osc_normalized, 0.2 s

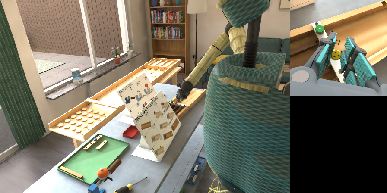R 631 -598 99, 49 -47 -73, -68 -73 1, 20. Base. Camera -88 845 928, 53 -72 -44, -82 -56 -8

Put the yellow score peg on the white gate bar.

[0.001, -0.001, -0.013, 0.000, 0.000, 0.000, 0.99, 0.000, 0.000, 0.000]
